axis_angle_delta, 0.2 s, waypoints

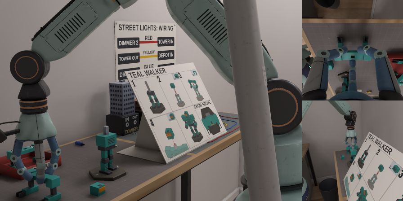R 389 305 56, 0 0 -100, 88 -48 0, 32, tips 0 -23 146, 20 10 146, -23 13 147. Base. Camera -304 788 370, 59 -79 -17, -80 -60 -1

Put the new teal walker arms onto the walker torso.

position: 0.0 0.0 0.0; gripper: 1.6; thumb: 0.0 0.5 -0.2; index: -0.6 -0.1 -0.2; middle: 0.9 -0.5 -0.4
